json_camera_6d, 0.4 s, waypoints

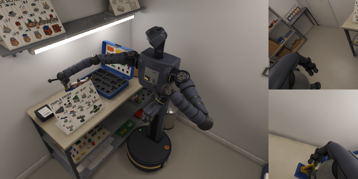R -644 -33 1598, 4 71 71, -39 -64 66, 13, tips 15 33 125, 23 61 126, 6 61 125, -10 41 65, -21 39 58. L 86 181 1044, -2 77 64, 85 -32 41, 21, tips 15 -29 125, 24 -65 125, 7 -65 125, -10 -41 66, -21 -39 60. Base. Camera 1192, 2 -77 -64
{"right": {"position": [-0.644, -0.033, 1.598], "rotation": [-0.919, 0.307, -0.249, -0.393, -0.637, 0.663], "gripper": 0.013, "thumb": [0.015, 0.033, 0.125], "index": [0.023, 0.061, 0.126], "middle": [0.006, 0.061, 0.125], "ring": [-0.010, 0.041, 0.065], "little": [-0.021, 0.039, 0.058]}, "left": {"position": [0.086, 0.181, 1.044], "rotation": [-0.521, -0.554, 0.649, 0.853, -0.322, 0.410], "gripper": 0.021, "thumb": [0.015, -0.029, 0.125], "index": [0.024, -0.065, 0.125], "middle": [0.007, -0.065, 0.125], "ring": [-0.010, -0.041, 0.066], "little": [-0.021, -0.039, 0.060]}, "base": [0.000, 0.000, 0.000]}

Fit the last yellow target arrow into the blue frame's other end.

{"right": {"position": [-0.644, -0.047, 1.585], "rotation": [-0.919, 0.307, -0.249, -0.393, -0.637, 0.663], "gripper": 0.013, "thumb": [0.015, 0.033, 0.125], "index": [0.023, 0.061, 0.126], "middle": [0.006, 0.061, 0.125], "ring": [-0.010, 0.041, 0.066], "little": [-0.021, 0.039, 0.059]}, "left": {"position": [0.086, 0.180, 1.044], "rotation": [-0.521, -0.554, 0.650, 0.853, -0.321, 0.411], "gripper": 0.022, "thumb": [0.015, -0.028, 0.125], "index": [0.024, -0.066, 0.126], "middle": [0.007, -0.065, 0.125], "ring": [-0.010, -0.041, 0.066], "little": [-0.022, -0.039, 0.059]}, "base": [0.000, 0.000, 0.000]}
